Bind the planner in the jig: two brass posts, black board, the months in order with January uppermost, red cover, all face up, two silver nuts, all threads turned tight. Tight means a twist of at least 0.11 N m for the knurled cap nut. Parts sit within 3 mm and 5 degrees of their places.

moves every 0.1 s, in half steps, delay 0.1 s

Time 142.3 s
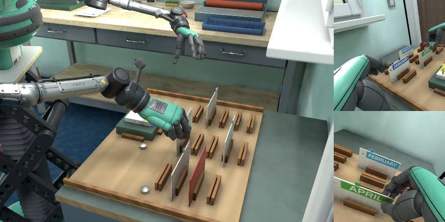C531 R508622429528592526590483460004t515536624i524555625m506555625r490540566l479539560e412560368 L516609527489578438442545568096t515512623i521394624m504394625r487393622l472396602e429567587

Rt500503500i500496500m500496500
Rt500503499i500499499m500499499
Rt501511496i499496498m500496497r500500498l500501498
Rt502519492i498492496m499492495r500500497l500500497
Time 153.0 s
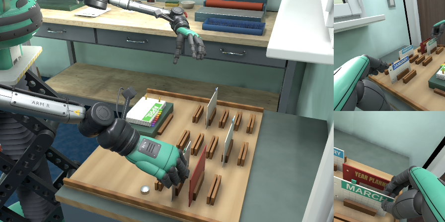C531 R504622387528593526590484460001t515539625i524555625m507555626r490540566l478539559e397543361 L516609527489578438442545568096t515512623i521394624m504394625r487393622l472396602e429567587

Rt501509497i499497499m499496498r500500499
Rt502518492i498494496m499493495r500500497l501500498
Rt503525488i497491495m499490493
Rt503523490r500500497l501501497
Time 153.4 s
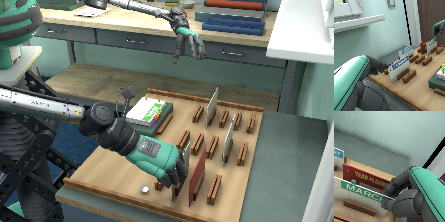C531 R504622387528593526590484460000t515541625i524554625m506553626r490540565l479539559e397543361 L516609527489578438442545568096t515512623i521394624m504394625r487393622l472396602e429567587

Ri497490496r500500497
Rr500500497l500500498
R500488500r500500497l500500498
R500470500
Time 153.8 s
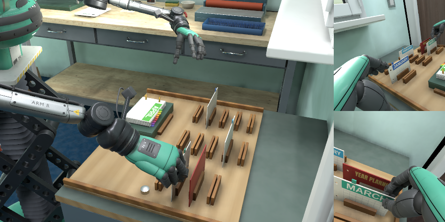C531 R504622387528593526590484460000t515542624i523554625m507553625r490540561l479540556e397543361 L516609527489578438442545568096t515512623i521394624m504394625r487393622l472396602e429567587

R500452500r500501497l500501498
R499440498502498503500
R500424500505498508500l500501498
R502404506507498515500r500501498l500501498
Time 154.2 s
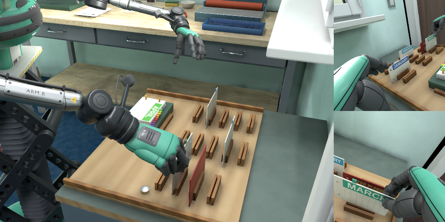C531 R504613387527593526591485461000t515542624i523554625m507553625r490541558l478541553e394539360 L516609527489578438442545568096t515512623i521394624m504394625r487393622l472396602e429567587

R498418527507500526500
R490460559511502540500
R484496579512504549500t502521491r499502499
R484508583510506550500e571550519
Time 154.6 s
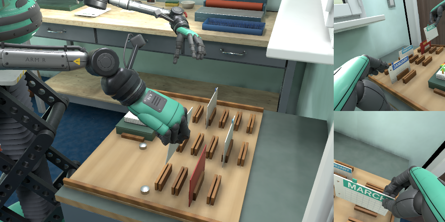C531 R503598394509594532591505460000t515542624i523554625m507553625r490542556l478542551e396538360 L516609527489578438442546568096t515512623i521394624m504394625r487393622l472396602e429567587

R484512583510506550500
R484512583510506550500
R481516583510506550500
R483518582510506550500
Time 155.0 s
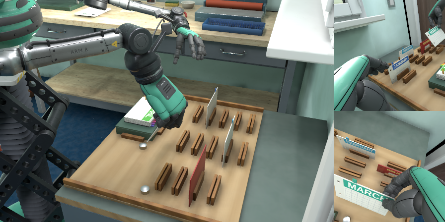C531 R498600412476588541581541458000t515542624i523554625m507553625r490543556l478542551e412549365 L516609527489578438442545568096t515512623i521394624m504394625r487393622l472396602e429567587

R483520582510506550500
R483522582510506550500
R482526580510506550500
R482530580510506550500
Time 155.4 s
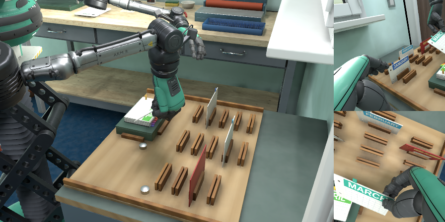C531 R493604431448569550557572460000t515542624i523554625m507553625r490543556l478542551e428557377 L516609527489578438442545568096t515512623i521394624m504394625r487393622l472396602e429567587

R481528576510506546500
R483526567509506541500
R484526557507506538500
R488522548506504532500
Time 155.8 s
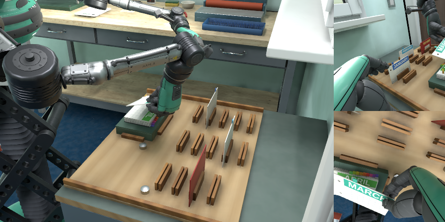C531 R489609447430543557527590465000t515542624i523554625m507553625r490543556l478542551e439564391 L516609527489578438442545568096t515512623i521394624m504394625r487393622l472396602e429567587

R492514536504502521500
R493510523504502514500
R496506512503502508500
R498502504
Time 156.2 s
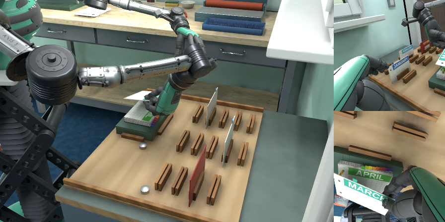C531 R487612456425527560509594468000t515542624i523554625m507553625r490543556l478542551e443568400 L516609527489578438442545568096t515512623i521394624m504394625r487393622l472396602e429567587

hold
R500500500
hold
hold
R498506501504500500500
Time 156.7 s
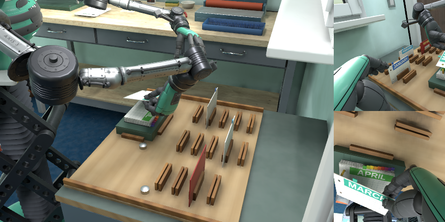C531 R487612457425526561508595468000t515542624i523554625m507553625r490543556l478542551e443568400 L516609527489578438442545568096t515512623i521394624m504394625r487393622l472396602e429567587

R497512499508500497500
R499516498508500497500
R499514498508502497500e498500494
R500512500
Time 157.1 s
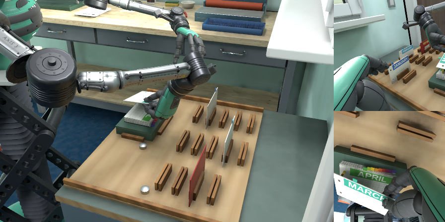C531 R486615457425524562509596473000t515542624i523554625m507553625r490543556l478542551e442569400 L516609527489578438442545568096t515512623i521394624m504394625r487393622l472396602e429567587

R500510500
R498510501
R500510500
R500516500
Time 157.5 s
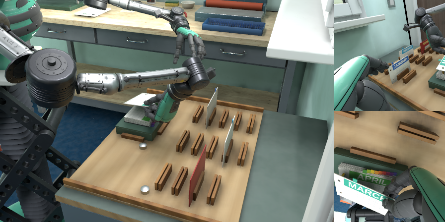C531 R486618457426524563509596474000t515542624i523554625m507553625r490543556l478542551e442569399 L516609527489578438442545568096t515512623i521394624m504394625r487393622l472396602e429567587

R500520500
hold
hold
R498500501
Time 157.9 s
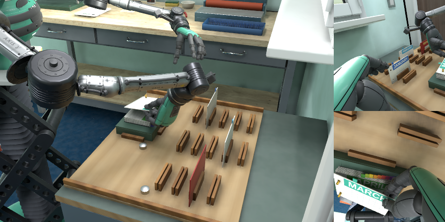C531 R487621457426524563509596474000t515542624i523554625m507553625r490543556l478542551e442570400 L516609527489578438442545568096t515512623i521394624m504394625r487393622l472396602e429567587

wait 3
Rt501511496i499495498m499494497
Rt499500500i500499500m500499500
Rt500499500i500501500m500501500
Rt500499500i500502500m500502500
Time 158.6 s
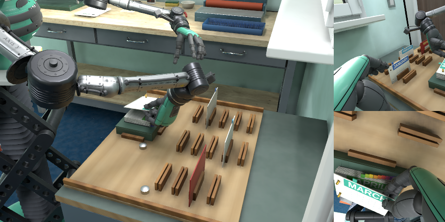C531 R486621457426524563509596474000t515540625i523555625m507554625r490543556l478542551e442570400 L516609527489578438442545568096t515512623i521394624m504394625r487393622l472396602e429567587

Rt500499500i500502500m500502500
Rt500498500i500503500m500503500
Rt500493500i500506500m500506500r500498504l501498502
Rm499505500l500499503
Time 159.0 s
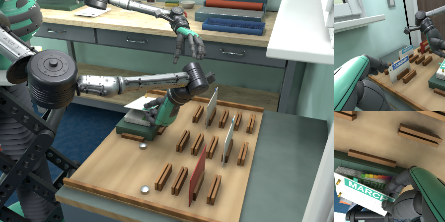C531 R486621457426524563509596474004t515538625i523558625m507557625r490543556l478542551e442570400 L516609527489578438442545568096t515512623i521394624m504394625r487393622l472396602e429567587

Rr500498507l500498506
Rm499502500r500500504l500500504
R499496498i500499500r500500504
R496494498499500498500l501500502
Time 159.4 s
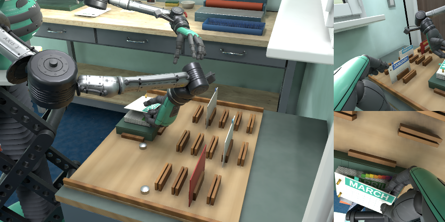C531 R486621457426524563509596474014t515533624i523562625m506561625r490541563l478540557e442570400 L516609527489578438442545568096t515512623i521394624m504394625r487393622l472396602e429567587

R496492498500500496500r500500502
R496490498500500496500r500500502
R492492491498500494500l500500501
R484494479496500490500r500499501l500499501
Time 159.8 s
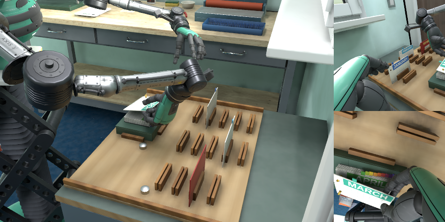C531 R486619456427526562512596474014t515532625i523561625m506562625r490541565l479540559e441570398 L516609527489578438442545568096t515512623i521394624m504394625r487393622l472396602e429567587

R480496468495500489500
R480496461495500489500
R486486466494498483500
R495468482492496472500
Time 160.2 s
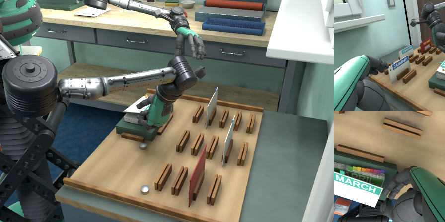C531 R482618449429535561520593470014t515532625i523561625m506562625r490540566l478539559e435569390 L516609527489578438442545568096t515512623i521394624m504394625r487393622l472396602e429567587

R503454493490496461500
R506446494487496454500
R520452487485494450500
R545464474486494447500
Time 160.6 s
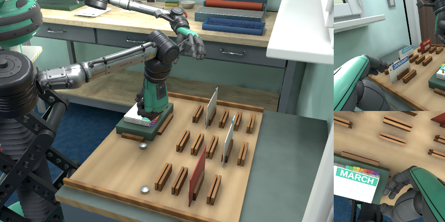C531 R483609446442561555548579463014t515532625i523561625m506562625r490540566l478539559e429563380 L516609527488578438442546568096t515512623i521394624m504394625r487393622l472396602e429567587

R571482462487494449500
R591496452485496450500
R602504448485496450500
R606506447487494449500e498494497
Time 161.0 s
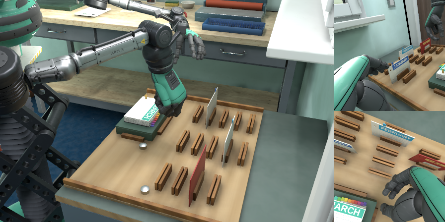C531 R501607437468584544575551458014t515532625i523561625m506562625r490540566l478539559e426559377 L516609527489578438442545568096t515512623i521394624m504394625r487393622l472396602e429567587

R605506446486494447500
R604506444486496447500
R599514447485496450500
R591520452485496450500
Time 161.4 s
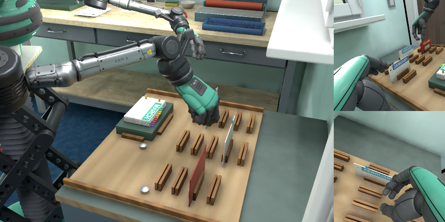C531 R524608425501594534590514458014t515532625i523561625m506562625r490540566l478539559e426559377 L516609527489578438442545568096t515512623i521394624m504394625r487393622l472396602e429567587

R569528466489498457500
R538532481491498468500
R515528490494500480500
R505518497
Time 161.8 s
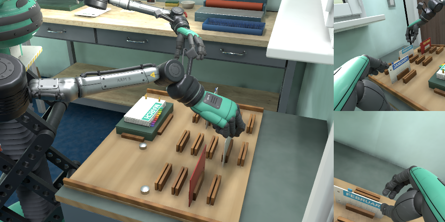C531 R538614418526593526591486461014t515532625i523561625m506562625r490540566l478539559e426563378 L516609527489578438442545568096t515512623i521394624m504394625r487393622l472396602e429567587

R502506499500500496500
hold
hold
hold
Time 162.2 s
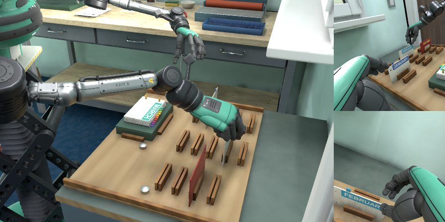C531 R538615418529592526590483461014t515532625i523561625m506562625r490540566l478539559e425565378 L516609527489578438442545568096t515512623i521394624m504394625r487393622l472396602e429567587

R498500501
R498502501
R498516501501502502500
R497530499
R498532501
R500526500
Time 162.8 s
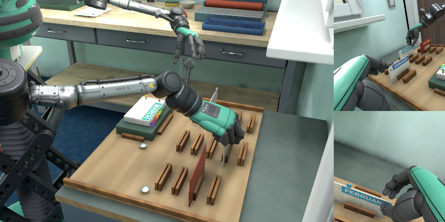C531 R538619418528592526590484460014t515532625i523561625m506562625r490540566l478539559e425566379 L516609527489578438442545568096t515512623i521394624m504394625r487393622l472396602e429567587

R499516498
hold
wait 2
Rt500505500i500495500m500495500
hold
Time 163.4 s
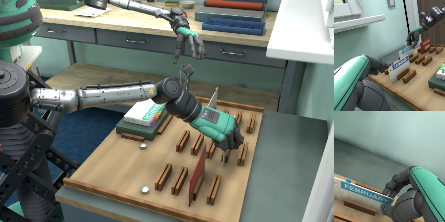C531 R538622418528592526590484460014t515532625i523561625m506562625r490540566l478539559e425568380 L516609527489578438442545568096t515512623i521394624m504394625r487393622l472396602e429567587

Rt500505500i500495500m500495500
Rt500505500i500495500m500495500
Rt500505500i500495500m500495500
Rt500505500i500495500m500495500
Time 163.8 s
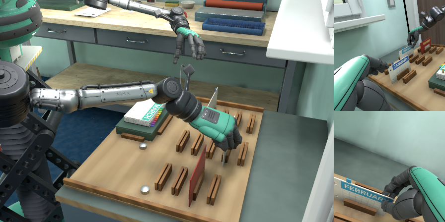C531 R538622418528592526590484460002t515538625i523555626m506556625r490540566l478539559e425567380 L516609527489578438442545568096t515512623i521394624m504394625r487393622l472396602e429567587

Rt501506498i500497499m500499499
Rt502515494i498494497m500495497r500501498l501501498
R500490500t503523490i497491495m499492495r500500497e504490495
R500472500t503523490i497489495m499490495r500500497l501501497
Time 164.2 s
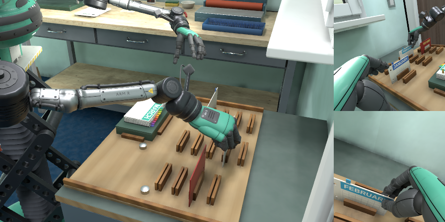C531 R538622418528592526590484460000t515541625i524553626m506554625r490540565l479539559e425567380 L516609527489578438442545568096t515512623i521394624m504394625r487393622l472396602e429567587

R500450500501498502500i498488495m499489494r500500497
R500436500502498503500r500500497l500500498
R498422501504498510500i497488495r500500497l500500498
R495404503505498516500r500500497l500500498
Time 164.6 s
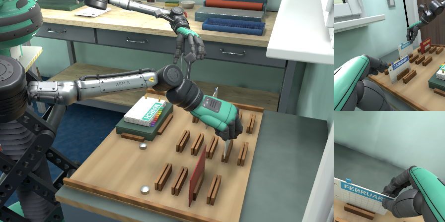C531 R538613418527593527591485460000t515542624i524553625m507554625r490540562l479540556e425563377 L516609527489578438442545568096t515512623i521394624m504394625r487393622l472396602e429567587

R484418515510498527500
R463462531511502540500r500501497l500501498
R448496542511504547500
R442510546510506550500e528492522
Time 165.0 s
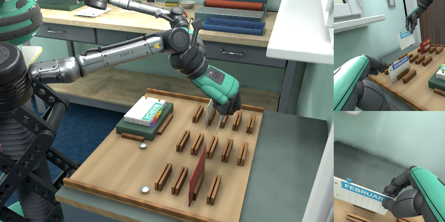C531 R533598421509594533591506460000t515542624i523553625m507553625r490541558l478540553e429557378 L516609527489578438442545568096t515512623i521394624m504394625r487393622l472396602e429567587

R442512546510506553500r500501499l500501498e531494527
R443512545510506553500e532498532
R443516545511506552500
R443520545511508552500r499501499
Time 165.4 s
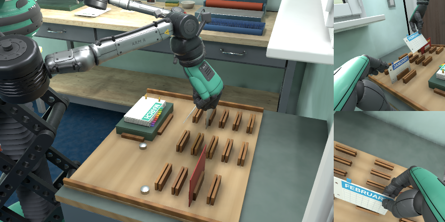C531 R519600432475588541581542458000t515542624i523553625m507553625r490542557l478542551e435557383 L516609527489578438442545568096t515512623i521394624m504394625r487393622l472396602e429567587

R442522543510508553500
R442524543510506553500
R442526543510506550500
R442530543510508550500
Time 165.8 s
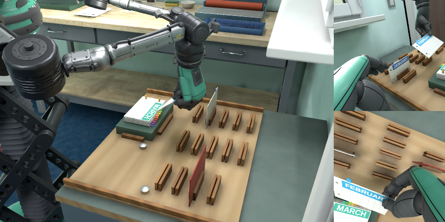C531 R506603442447568550556573460000t515542624i523553625m507553625r489543556l478542551e440559390 L516609527489578438442545568096t515512623i521394624m504394625r487393622l472396602e429567587

R446530541509508549500
R451528538510506546500
R456526532508504540500
R465520527508502531500e506512520
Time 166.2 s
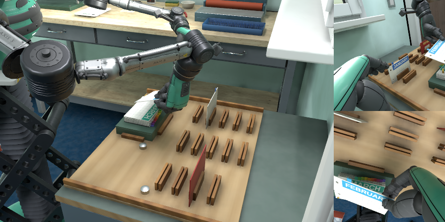C531 R494609452430541558524590465000t515542624i523553625m507553625r489543556l478542551e443565397 L516609527489578438442545568096t515512623i521394624m504394625r487393622l472396602e429567587

R472514520505502523500e505502511
R481508512502502515500e503498505
R490506506501502509500e502500503
hold
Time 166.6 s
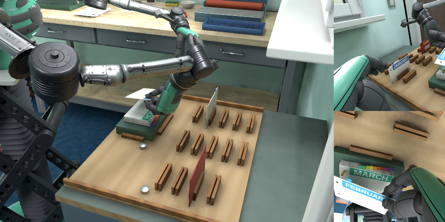C531 R487612456425525561506595468000t515542624i523553625m507553625r489543556l478542551e444566400 L516609527489578438442545568096t515512623i521394624m504394625r487393622l472396602e429567587

R498500501
hold
hold
hold
R499514498502500503500
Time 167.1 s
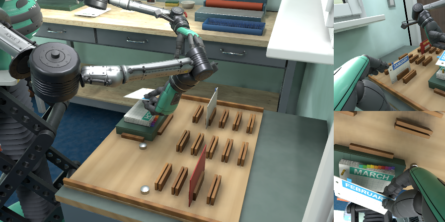C531 R487612457425524561505595468000t515542624i523553625m507553625r489543556l478542551e444566400 L516609527489578438442545568096t515512623i521394624m504394625r487393622l472396602e429567587

R501526497505500504500
R499524498
R499514498
R500508500
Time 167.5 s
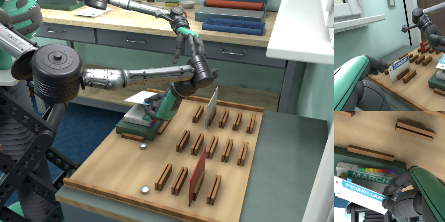C531 R487616456424521562503596471000t515542624i523553625m507553625r489543556l478542551e444568402 L516609527489578438442545568096t515512623i521394624m504394625r487393622l472396602e429567587

R500510500
R500514500
R500518500
R498512501
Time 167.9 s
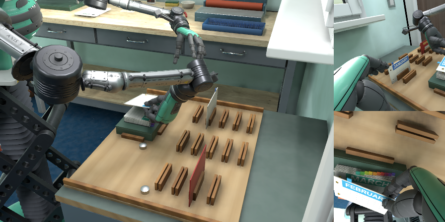C531 R487618456424521562503595470000t515542624i523553625m507553625r489543556l478542551e444569403 L516609527489578438442545568096t515512623i521394624m504394625r487393622l472396602e429567587

hold
hold
hold
hold
